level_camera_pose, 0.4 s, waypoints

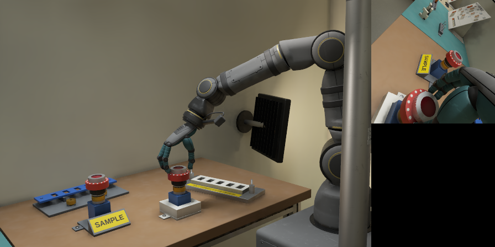R -30 301 1014, 2 100 0, -96 2 -29, 48, tips 13 9 104, 18 70 105, 4 70 105. Base. Camera 428, -1 18 98, 100 4 0
R493575503502600500404502471048t500500500i500500500m500500500 B500500500

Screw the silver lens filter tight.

R492575503501600500470501405048t500499500
